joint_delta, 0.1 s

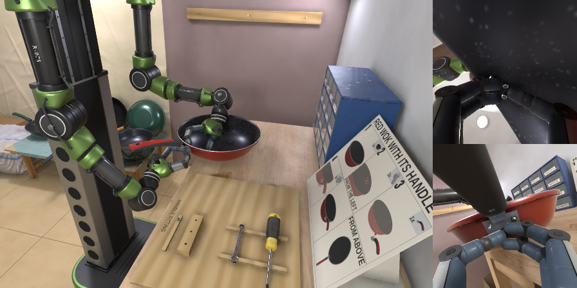R joints -17 -9 50 115 -101 -52, 315 33 929, 57 75 34, 82 -52 -24, 0, tips 0 -7 130, 12 9 131, -12 1 128. L joints 0 -11 99 -139 86 37, 323 35 941, -48 -81 -33, 63 -5 -78, 7, tips 0 13 129, 12 -12 131, -12 -11 130. Torso joints 753. Base. Camera 699 -742 1439, -29 82 -49, 94 34 2

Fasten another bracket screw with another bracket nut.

R500500500500501500500t500507496i500490494m500498499 L454529508353629788500t500500500i500500500m500500500 B500500500
